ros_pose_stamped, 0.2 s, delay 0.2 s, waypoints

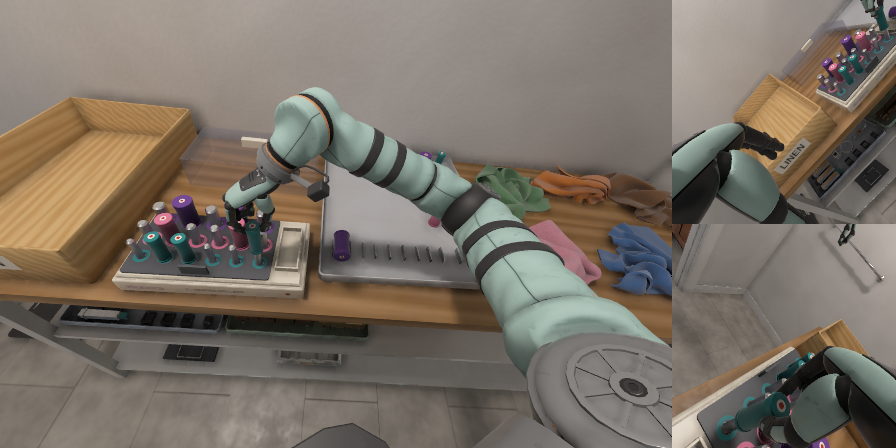R 491 -72 955, 0 0 -100, 21 98 0, 11, tips 12 22 104, 13 54 105, 6 38 53. L 439 432 1094, 0 0 -100, -87 50 0, 81, tips 13 10 103, 18 -89 104, 3 -90 105. Base. Head -27 37. Camera 176 -38 1299, 58 -36 -73, -44 -89 9
right_pose: {position: {x: 0.4911, y: -0.0719, z: 0.9549}, orientation: {x: -0.105, y: -0.994, z: -0.002, w: 0.000}}
right_gripper: {position: 0.0112}
right_thumb: {thumb_x: 0.0122, thumb_y: 0.0222, thumb_z: 0.1042}
right_index: {index_x: 0.0126, index_y: 0.0543, index_z: 0.1049}
right_middle: {middle_x: 0.0055, middle_y: 0.0377, middle_z: 0.0528}
left_pose: {position: {x: 0.4386, y: 0.4317, z: 1.0941}, orientation: {x: -0.501, y: 0.865, z: -0.001, w: 0.001}}
left_gripper: {position: 0.0806}
left_thumb: {thumb_x: 0.0127, thumb_y: 0.0104, thumb_z: 0.1033}
left_index: {index_x: 0.0178, index_y: -0.0890, index_z: 0.1043}
left_middle: {middle_x: 0.0034, middle_y: -0.0895, middle_z: 0.1052}
base: {forward: 0.0000, left: 0.0000, turn_left: 0.000}
head: {pan: -0.472, tilt: 0.642}

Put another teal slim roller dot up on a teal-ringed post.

right_pose: {position: {x: 0.4912, y: -0.0724, z: 0.9191}, orientation: {x: -0.106, y: -0.994, z: -0.002, w: 0.000}}
right_gripper: {position: 0.0000}
right_thumb: {thumb_x: 0.0138, thumb_y: 0.0319, thumb_z: 0.1015}
right_index: {index_x: 0.0140, index_y: 0.0445, index_z: 0.1022}
right_middle: {middle_x: 0.0055, middle_y: 0.0378, middle_z: 0.0527}
left_pose: {position: {x: 0.4387, y: 0.4320, z: 1.0939}, orientation: {x: -0.503, y: 0.864, z: -0.001, w: 0.002}}
base: {forward: 0.0000, left: 0.0002, turn_left: 0.000}
